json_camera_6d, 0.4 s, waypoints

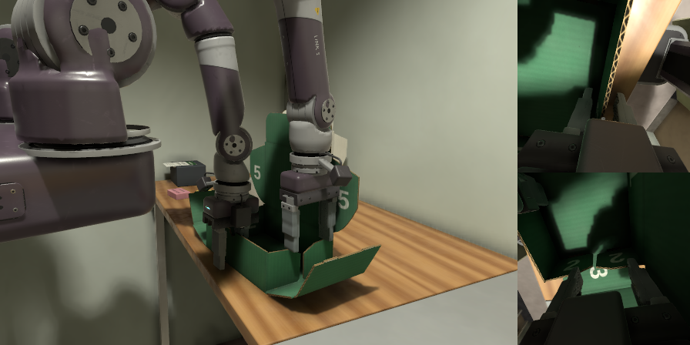R 89 116 645, 2 98 22, 83 -14 54, 70. L -56 166 701, -5 98 18, -83 6 -55, 34. Base. Camera 323, 1 -98 -20
{"right": {"position": [0.089, 0.116, 0.645], "rotation": [-0.558, -0.173, 0.812, 0.830, -0.137, 0.541], "gripper": 0.070}, "left": {"position": [-0.056, 0.166, 0.701], "rotation": [0.553, 0.177, -0.815, -0.832, 0.058, -0.552], "gripper": 0.034}, "base": [0.000, 0.000, 0.000]}

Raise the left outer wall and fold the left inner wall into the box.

{"right": {"position": [0.086, 0.125, 0.644], "rotation": [-0.562, -0.172, 0.809, 0.827, -0.112, 0.551], "gripper": 0.070}, "left": {"position": [-0.058, 0.082, 0.689], "rotation": [0.560, 0.170, -0.811, -0.826, 0.044, -0.562], "gripper": 0.034}, "base": [0.000, 0.000, 0.000]}
